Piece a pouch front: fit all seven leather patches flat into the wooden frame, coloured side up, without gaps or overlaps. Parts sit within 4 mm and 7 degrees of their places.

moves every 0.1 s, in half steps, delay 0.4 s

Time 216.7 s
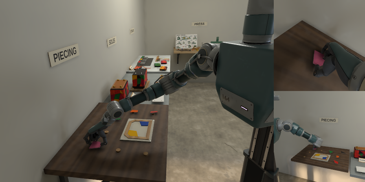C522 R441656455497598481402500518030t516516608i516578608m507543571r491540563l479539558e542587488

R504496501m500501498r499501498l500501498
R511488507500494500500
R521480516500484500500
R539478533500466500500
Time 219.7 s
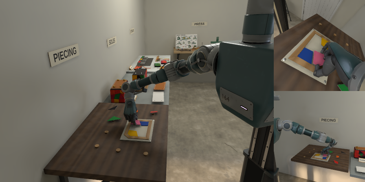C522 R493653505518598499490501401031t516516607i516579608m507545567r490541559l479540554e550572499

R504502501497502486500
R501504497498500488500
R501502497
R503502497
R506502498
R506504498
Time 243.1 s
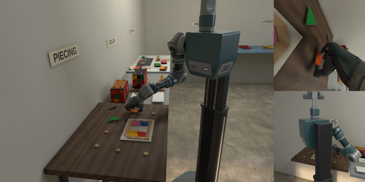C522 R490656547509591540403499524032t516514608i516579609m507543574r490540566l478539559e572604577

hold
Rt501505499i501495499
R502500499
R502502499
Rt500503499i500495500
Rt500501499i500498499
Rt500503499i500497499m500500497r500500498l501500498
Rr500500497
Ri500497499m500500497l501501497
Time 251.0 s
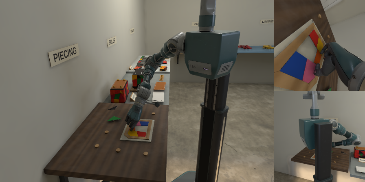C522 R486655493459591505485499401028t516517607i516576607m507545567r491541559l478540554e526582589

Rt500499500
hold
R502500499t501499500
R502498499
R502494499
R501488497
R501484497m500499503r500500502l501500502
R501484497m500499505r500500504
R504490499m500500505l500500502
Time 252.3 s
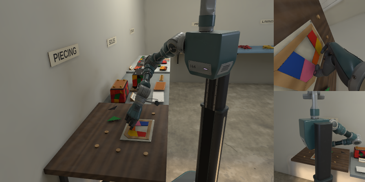C522 R486652492459591505485499401030t516516607i516577607m507544570r491541562l479540556e524580589

Ri500501500
R494486508499496496500t499496504i499505505
R482466521499492492500r500499501
R473462531500490487500
R471474532500488487500t500499502e450404509
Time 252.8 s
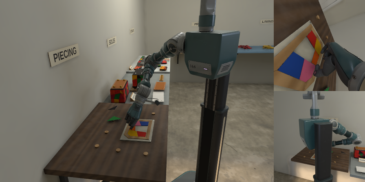C522 R486652492459591505485499401030t516516607i516577607m507544574r490541565l478539559e525580589

R471486532500488487500i500500501e459414504
R473488531500488487500t500500501
R473488531500488487500
R473488531500490487500
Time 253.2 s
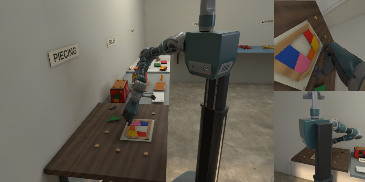C522 R480646498466594502493499400036t515512611i515582612m507544574r490540566l478539559e515564592

R475492530500492489500
R478496529500492489500
R482498526500490489500
R482496521500490489500
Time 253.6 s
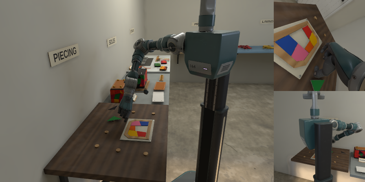C522 R474644505474597499500500400036t515512612i515582613m507544574r490540566l478539559e508549590

R483496519499490490500
R481496519499492492500
R480498522501490491500
R463504539503484484500
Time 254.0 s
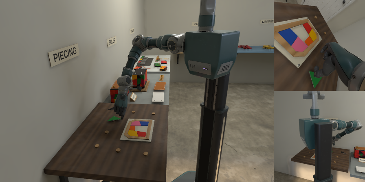C522 R470644510480598499506500400036t515512612i515582613m507544574r490540566l478539559e507545590

R444512558504478475500
R448520557503480478500
R468526537503486484500
R489526517
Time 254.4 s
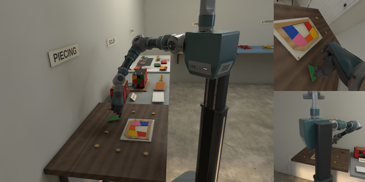C522 R463644517491600498516500401036t515512612i515582613m507544574r490540566l478539559e507547590

R499518504
R504510501
hold
hold
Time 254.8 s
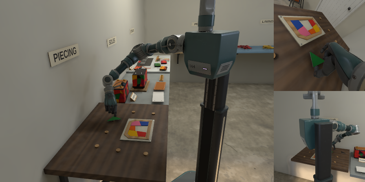C522 R457649524501600499524499403036t515512612i515582613m507544574r490540566l478539559e507561587

R502498499500498500500
hold
hold
hold
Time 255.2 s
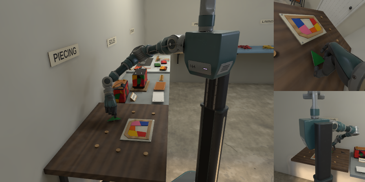C522 R457650524500600500524499403036t515512612i515582613m507544574r490540566l478539559e507562586

hold
R504498501
hold
R504498501
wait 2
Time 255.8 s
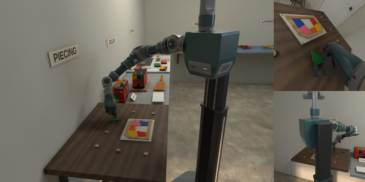C522 R457650524501600499525499403036t515512612i515582613m507544574r490540566l478539559e507562586

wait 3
R501506497501502502500
R501514496
R503520497501502502500
R504518499
R503514501
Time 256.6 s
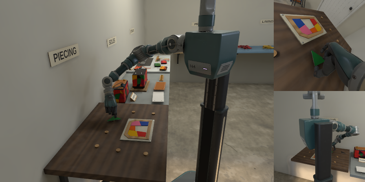C522 R457651524500600500524500403036t515512612i515582613m507544574r490540566l478539559e507562586

R502508499
hold
hold
hold
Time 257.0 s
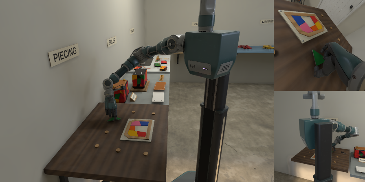C522 R457654524500600500523500403036t515512612i515582613m507544574r490540566l478539559e507565586

R502502499t501505494i501495494
R502504499
R502506499i501495496
R502504499t500504499i500496499
Rt500502500i500498500
Rt500504499i500497499m500500497r500500498l501500498
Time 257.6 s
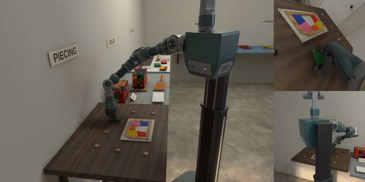C522 R457656524500600500523500403030t516516608i516578608m507544574r490540566l478539559e507566585

R502502499r500500497
Rm500500497l501500497
Rm500500497r500500497
Rm500500497r500500497l500500498
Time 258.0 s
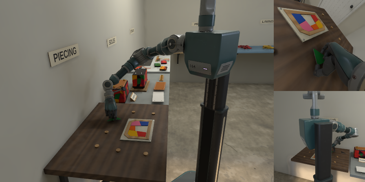C522 R457656524499600500523500403029t516517607i516578608m507544573r490540566l478539559e507567585

hold
R504498499m500500497r500501498l500501498
R506494498
R516486490500510500500
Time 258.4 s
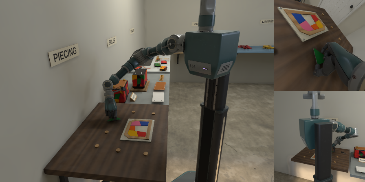C522 R457656524499600500523500403029t517518607i516579607m507544570r490540563l479540556e507567585

R531476480501520502500r500501499
R561474462503538501500
R583480447502552499500
R576486452500546500500
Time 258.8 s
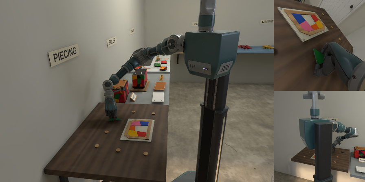C522 R458655523500600500521500402028t517518607i516579608m507544566r490540560l479541554e507565586

R550492467498530501500
R532496478498522501500
R529500481500520500500
R531496479500518500500
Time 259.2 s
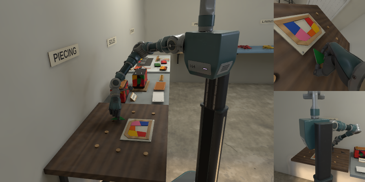C522 R471651515499600501492501400028t517518607i516579608m507544566r490541560l479541554e508551590

R532496478500518500500
R534496477500520500500
R534498477500520500500
R542498475500524500500t499502499i501495499
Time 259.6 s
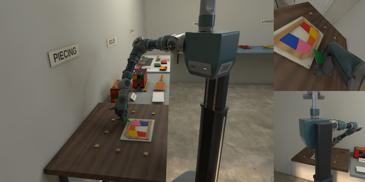C522 R476651512499600501480500402028t517518607i516579608m507544566r490541560l479541554e507548590

R547498471500528500500
R550498467498532501500e536554513
R549498466499534503500e550572514
R555500464501536502500
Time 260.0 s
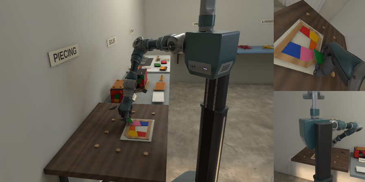C522 R483650507499600500467500406028t517518607i516579608m507544566r490541560l479541554e509551591

R567504455501542502500
R574510451500546500500
R558512460500538500500
R534514475501522502500e567572478
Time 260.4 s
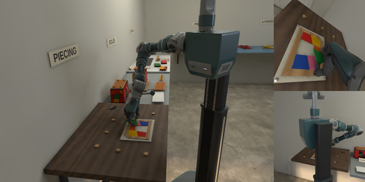C522 R494650500499600500444500417028t516518607i516579608m507544566r490541560l479541554e518565593

R514514491e536532489
R506510498500502500500
R500504500
hold
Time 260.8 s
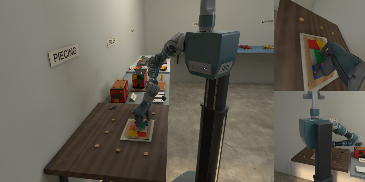C522 R505652492499600500425499433028t516518607i516579608m507544566r490541560l479541554e536588589

hold
hold
hold
hold
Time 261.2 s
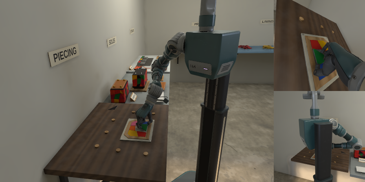C522 R506654492499600500424499435028t516518607i516579608m507544566r490541560l479541554e538589589

R499500498
hold
R501500497
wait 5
R503502501492500496500
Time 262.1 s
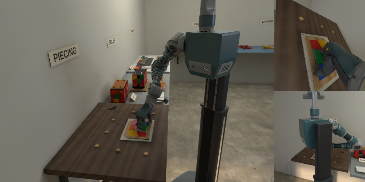C522 R506654492499600500424499435028t516518607i516579608m507544566r490541560l479541554e538589589

R503504503487500492500
R501506504489500493500
hold
R501504497
R501504497
R502504499
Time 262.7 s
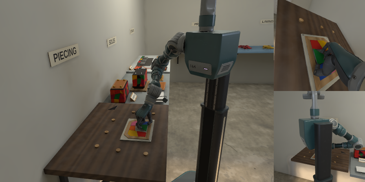C522 R506655492502600494424498435028t516518607i516579608m507544566r490541560l479541554e538586591

R502504499
hold
R504502499
R504500501
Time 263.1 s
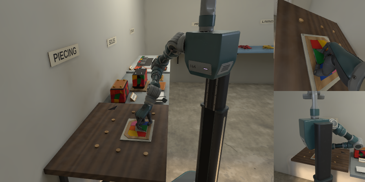C522 R506655492503600493424498435028t516518607i516579608m507544566r490541560l479541554e538587591

hold
hold
hold
Rt499501500i500497500
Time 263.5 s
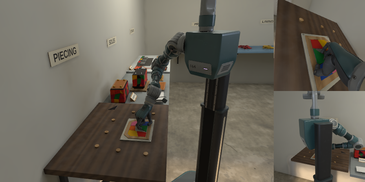C522 R506656492503600493424498435028t516518607i516579608m507544566r490541560l479541554e538587591

Rt499500500i500499500
Rt500499500i500501501
Rt500498500i499502503
Rt500498501i499503504
R502498499i500501501
Rt500498502
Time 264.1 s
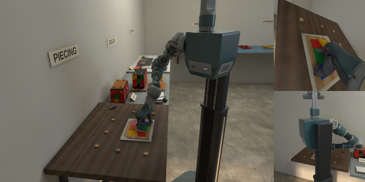C522 R506656492503600493424498435029t516518607i516579608m507544566r490541560l479541554e538587591

R502500499
Rt500498501
R502500499
R502498499
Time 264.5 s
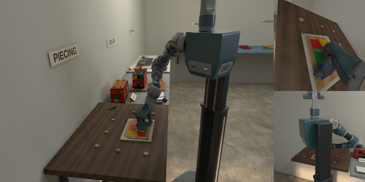C522 R506655493503600493424498435031t516516608i516581610m507544566r490541560l479541554e538587591

hold
R501494497
R501490497
R501486497t500499501m500500502r500500502l500500502
R501484497m500500505r500499503
R501486497m500500506r500498503
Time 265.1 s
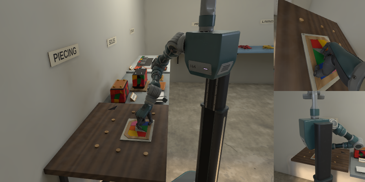C522 R506655493503600494424498435033t516514608i516581610m507544566r490541560l479541554e538586591

Rm500500505r500499503l500500502
Rm500500503
R502500499r500501503l500500502
Rm500500501r500500502
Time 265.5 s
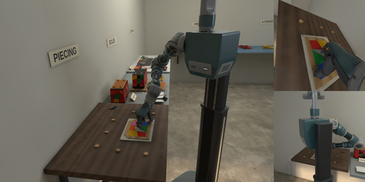C522 R506652492503600493424498435033t516514609i516581610m507544569r490540562l478541556e537585591

R499492503500498500500t500504497i500494497r500500502l501499502
R493480509500494500500
R483472523501484502500t501505498
R470474540503474501500t501504499i501496500
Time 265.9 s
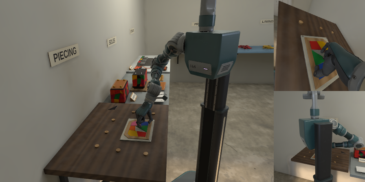C522 R506652493503600493424498435033t516514609i516581610m507543574r491540566l478540558e537585592

R467480546502472499500t501504499i501496499r500501499
R470486536500476500500t500501500i500498500r499500500
R478492527500480500500t500502499i500497499r500500499
R481494524501482502500t500506499i501493498m500500497r500500497l500500498
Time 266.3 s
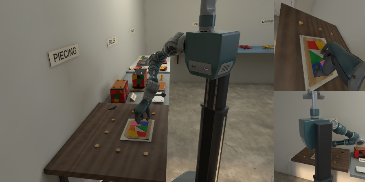C522 R502647499503600495433498425024t516519607i517574607m507543574r491540566l479540559e529572596

R483496525503482501500t500499500i500499500m499500500r500501500l500499500
R485498524502482499500t500499501i499503501r500500501e492462503
R483498525502482499500i499505502m500500502e529496517
R480496526500482500500l500500501e552518526
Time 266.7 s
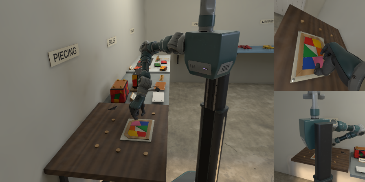C522 R497645504503600495444498417019t516522606i517570606m507544573r490540565l479540559e517553596

R478494527499482503500e550520522
R480496528501480502500e542518517
R482498528501480502500e529510511
R482498526500478500500e515504505
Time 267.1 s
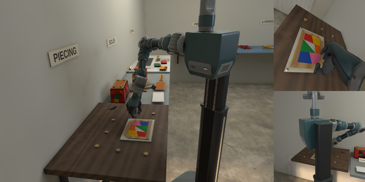C522 R493644510504600496455499411022t516521607i517572608m506543574r490540566l479539559e520550598

R480498526500480500500e510502503
R478496527500478500500e511510502
R469498543501470502500e524532502
R454498561501456502500e529558498
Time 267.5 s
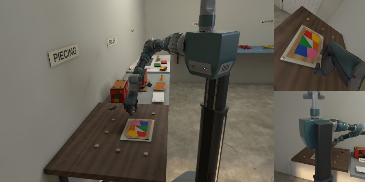C522 R488644516504600497469498405022t516521607i517573608m506544574r490540566l479539560e527553601

R444498575501446502500e515568488
R435502587499438503500
R431506592499434503500
R433506585501440504500
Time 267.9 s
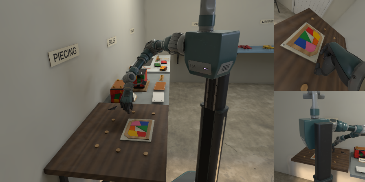C522 R481644525504600498487499401022t516521607i517573608m506544574r490540566l479539560e531558601

R441506574501448504500
R450508569501452504500e434500464
R454510567501456504500e444514461
R455512565501458504500e452536453
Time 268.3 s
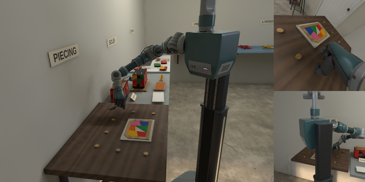C522 R466645545502600499534498406022t516521607i517573608m506544574r490540566l479539560e523564596

R460516555501462502500e458550447
R465522546501466502500
R477526531503476501500
R489526517503486501500
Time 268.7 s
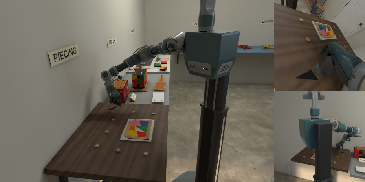C522 R457647557501600499558499418022t516521607i517573608m506544574r490540566l479539560e512566589

R498520505
R503514501
R504506499
hold
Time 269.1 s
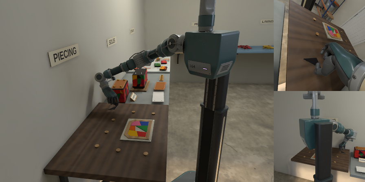C522 R451652564501600499572499430022t516521607i517573608m506544574r490540566l479539560e506574580

hold
hold
hold
hold
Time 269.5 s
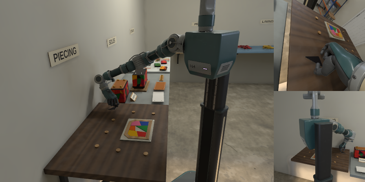C522 R451654564500600500572499430022t516521607i517573608m506544574r490540566l479539560e505575578

R506498500
R506496500
R506496500
hold
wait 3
